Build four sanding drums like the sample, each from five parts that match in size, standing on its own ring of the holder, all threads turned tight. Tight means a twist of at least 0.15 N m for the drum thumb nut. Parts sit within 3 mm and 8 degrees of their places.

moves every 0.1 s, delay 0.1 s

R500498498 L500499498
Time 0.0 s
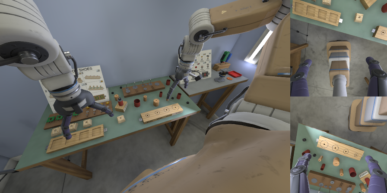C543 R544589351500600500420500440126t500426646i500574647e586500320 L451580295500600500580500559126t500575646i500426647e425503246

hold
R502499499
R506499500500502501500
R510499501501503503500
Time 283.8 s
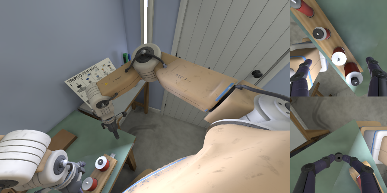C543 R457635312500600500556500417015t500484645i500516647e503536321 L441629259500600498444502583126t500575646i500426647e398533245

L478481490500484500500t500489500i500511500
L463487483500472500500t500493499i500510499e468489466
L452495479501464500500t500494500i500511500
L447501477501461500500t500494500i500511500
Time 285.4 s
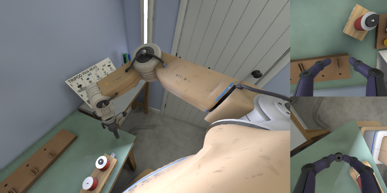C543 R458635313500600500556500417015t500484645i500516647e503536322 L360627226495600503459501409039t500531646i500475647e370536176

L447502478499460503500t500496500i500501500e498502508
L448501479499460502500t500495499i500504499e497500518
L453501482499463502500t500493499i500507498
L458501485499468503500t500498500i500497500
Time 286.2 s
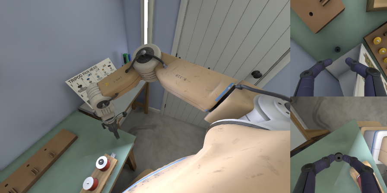C543 R458636313500600500556500417015t500484645i500516647e504536322 L322630210493600495553499415030t500524646i500478646e369541188

L502498500500500501500
L502498500
hold
hold
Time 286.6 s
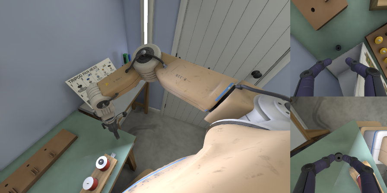C543 R458636313500600500556500417015t500484645i500516647e504536322 L320630210492600494556500417031t500524646i500476647e369541188

hold
L504498500
hold
hold
L503497500
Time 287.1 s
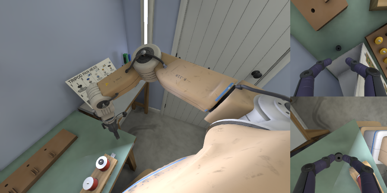C543 R458636313500600500556500417015t500484645i500516647e504536322 L321630210492600494556500417031t500524646i500476647e369541187

hold
hold
L503508499
L503519499
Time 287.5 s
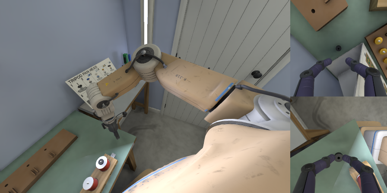C543 R458636313500600500556500417015t500484645i500516647e504536322 L321630211492600494556500417031t500524646i500476647e369541187

L502526499
L502529500
L503528500
L503525499
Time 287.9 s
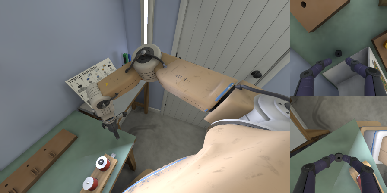C543 R458636313500600500556500417015t500484645i500516647e504536322 L321643211493600494556499417031t500524646i500476647e370547191

L502518499
Rt500507498i500485494 L502510500
L503504499
hold
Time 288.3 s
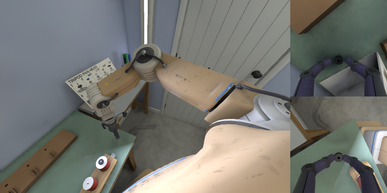C543 R458636312500600500556500417015t500484646i500516646e504536322 L321651210493600494556499417031t500524646i500476647e371554194

hold
Rt500509497i500487495
hold
hold
hold
L502497499
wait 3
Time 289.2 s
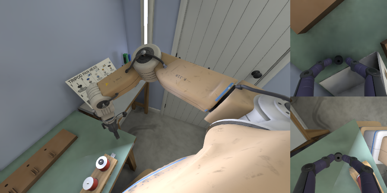C543 R458636313500600500556500417015t500483646i500515646e504536322 L321651210492600494556500417031t500524646i500476647e371554194

Lt500496500i500506500
hold
Lt500496500
Lt500496501i500506500
Lt500496501i500506500
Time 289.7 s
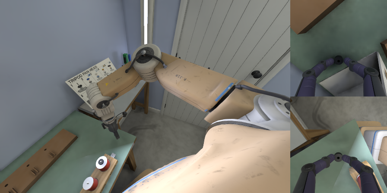C543 R458636313500600500556500417015t500483646i500515646e504536322 L321651210492600494556500417022t500520646i500482647e371554194

Lt500495500i500506500
Lt500498499i500503499
Lt500495498i500508497
Lt500492496i500512494
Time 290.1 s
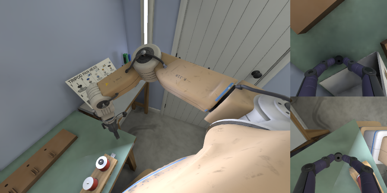C543 R458636313500600500556500417015t500483646i500515646e503536322 L321650210492600494556500417017t500518647i500484648e370554194

Lt500491496i500514494
R502498500500496500500 L503492500t500490496
R502496500500487500500 L504482500
R502494500500477500500 L507472501
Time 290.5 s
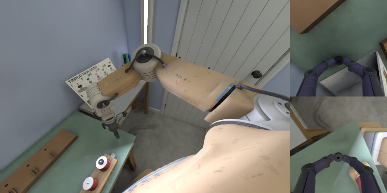C543 R458635313500600500560500420015t500483646i500515646e504536322 L321649211492600494556500417015t500517646i500485646e370553193

R502492501500467500500 L511466505500501500500
R501490502500460501500 L521467512500503499500e498476490
R501489502500455501500 L533473520500505499500e498480490
R502489503500452500500t500510496i500488495e499490496 L542480526500506499500
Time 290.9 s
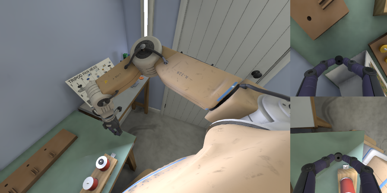C543 R458632313500600500592500461015t500483646i500515646e503531321 L327635215492600495553500415015t500517646i500485646e369543186

R502489503500452500500e499490496 L548487531500507498500
R501489502500452500500e499493497 L551491534500508498500
R501489502500452500500e500494498 L552492534500508498500
R501490501500452500500e500495498 L552492534501508498500e500494522
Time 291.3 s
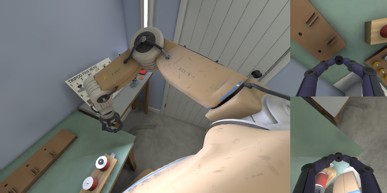C543 R457627314500600500595500532015t500484646i500516646e503526320 L347630228492600496543500410015t500517646i500485646e369539185

R501489501500452500500e500494497 L551492534501508498500e500491528
R501489502500452500500e500493497 L551493533500508498500e503491533
R502489502500452500500e500493497 L551493534500508497500e505489537
R501490502500455500500e500494498 L551492534500508497500e508490539
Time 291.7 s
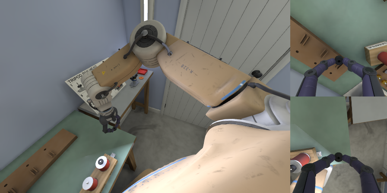C543 R457624315500600500556500583015t500484646i500516646e504522319 L366628241493600497533500406015t500517646i500485646e370535195

R501491501499460500500 L551492533500508498500e510494540
R501492501499468500500 L551493532501508498500e513496540
R502494500500476500500 L552492533501508498500e519490544
R502496500500486500500 L550491533500508498500e523489545
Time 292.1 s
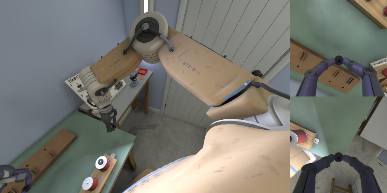C543 R457620316501600500495501600015t500484646i500516646e504518317 L391624258496600499520499402015t500517646i500485646e374532212

L549492533500508498500e526494543
L551492535501508498500
L550492533501508499500
L549492532501508499500
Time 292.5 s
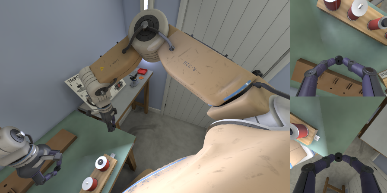C543 R457619316501600499486501599015t500484646i500516646e504517316 L412621272498600499508499400015t500517646i500485646e385528231

L544493529500507499500
L535494523500506499500
L525496515501504499500
L515497508501502499500e512498508
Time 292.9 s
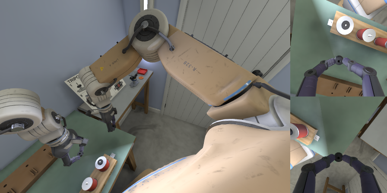C543 R457619316501600499486501599015t500484646i500516646e503517316 L429619284499600499498499400015t500517646i500485646e399528244

L506498503
hold
hold
hold
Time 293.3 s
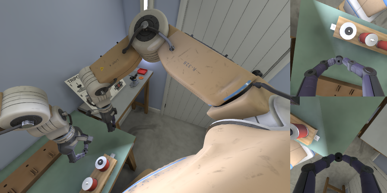C543 R457619316501600499487501599015t500484646i500516646e504517316 L432619285500600499497499400015t500517646i500485646e403527247

hold
hold
R500498498 L499499498
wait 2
R501499499
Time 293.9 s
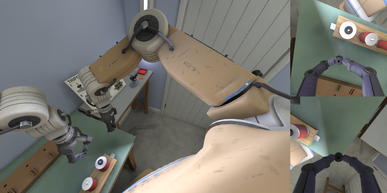C543 R457619315501600499487501599015t500484646i500516646e504517316 L431619285500600499497499400015t500517646i500485646e402527246

hold
B498501502
B490506511
B479514525
L500498495 B467520538
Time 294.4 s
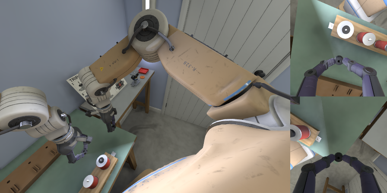C544 R457620314501600499487501599015t500484646i500516646e504517315 L431619284499600499497499400015t500517646i500485646e402527247

R499497493501499500500 B458524547
R501498497 B453528552
R502499501 B452529554
B457526549
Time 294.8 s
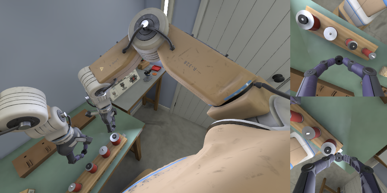C543 R457619315501600500486500599015t500484646i500516646e506517319 L431619285500600500497500400015t500517646i500485646e403527251

B463522541
B472516531
B485509517
Ri500488496
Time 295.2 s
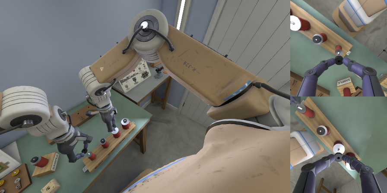C543 R457619316501600500486500599015t500484646i500516646e504517319 L431619286500600500497500400015t500517646i500485646e403528250

hold
hold
hold
hold
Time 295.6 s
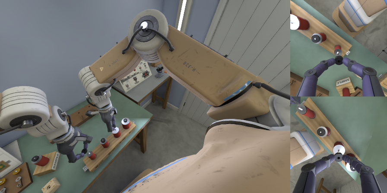C543 R456620316501600499486501599015t500484646i500516647e503517315 L431619285500600499497499400015t500517646i500485646e402527246

hold
hold
hold
hold
